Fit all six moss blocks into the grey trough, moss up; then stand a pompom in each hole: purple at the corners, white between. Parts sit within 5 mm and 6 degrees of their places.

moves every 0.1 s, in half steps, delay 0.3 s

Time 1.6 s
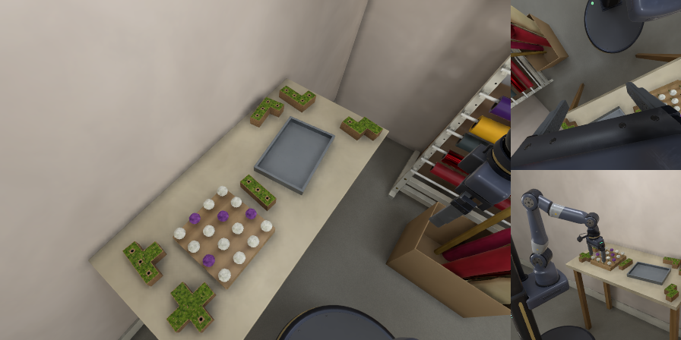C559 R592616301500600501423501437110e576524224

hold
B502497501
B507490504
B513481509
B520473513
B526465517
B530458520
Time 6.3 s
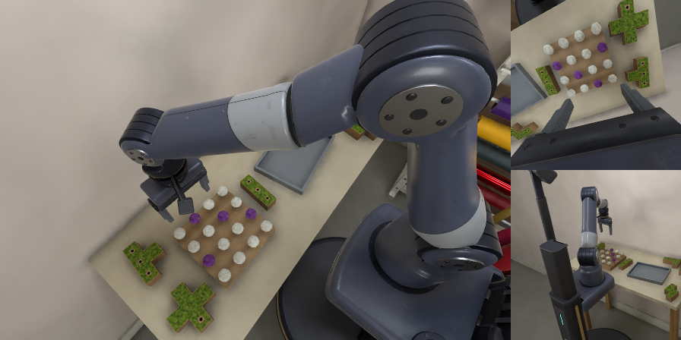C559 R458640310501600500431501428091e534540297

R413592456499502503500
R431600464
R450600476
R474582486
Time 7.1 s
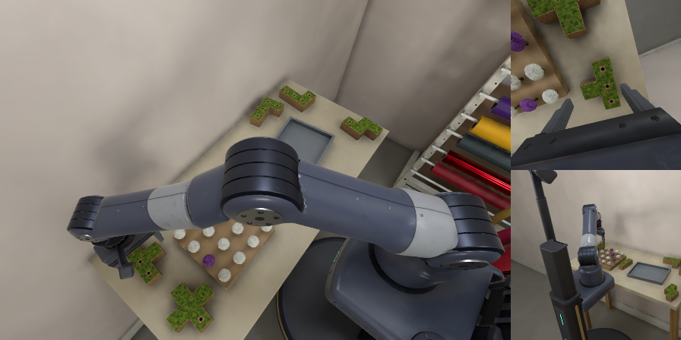C559 R427676293501600500429501429091e502577290

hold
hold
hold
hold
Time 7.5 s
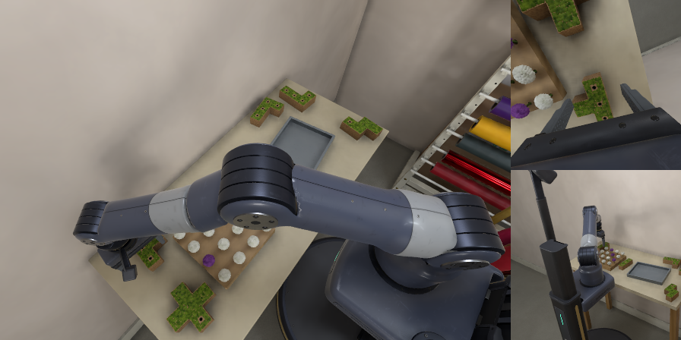C559 R426680293501600500429501430091e501580290

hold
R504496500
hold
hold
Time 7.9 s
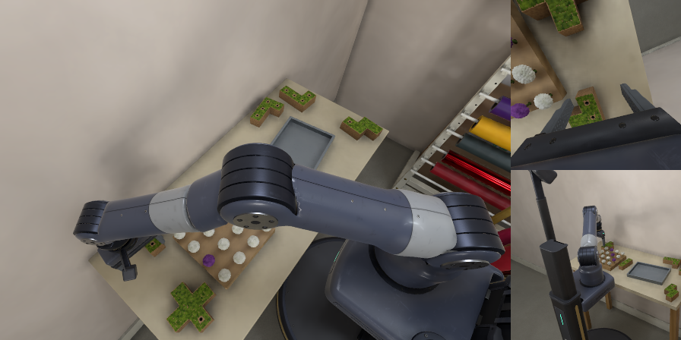C559 R426680293500600500429501430091e500580290

hold
R502494510
R500490523499498503500
R495490544
R493494562500498500500
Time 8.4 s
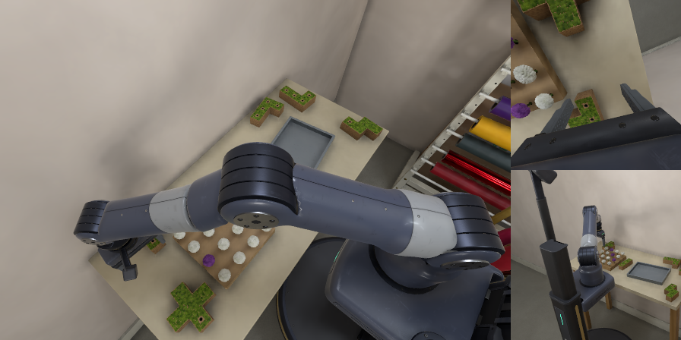C559 R427679293500600500429501430091e501579290

R493498571
R492500565500496500500
R496504546
R497506527
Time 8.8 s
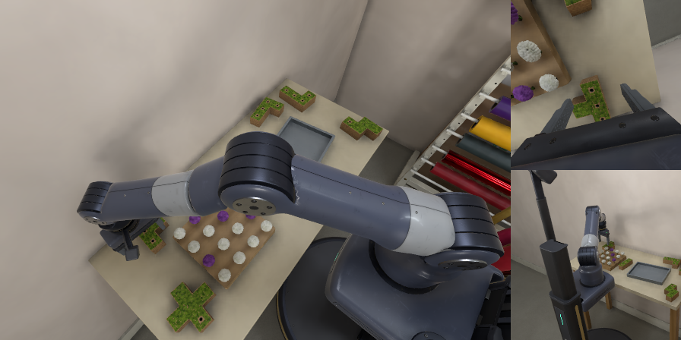C559 R425678304500600500430500429091e501580295

R500508513
R501506504
hold
R502500499
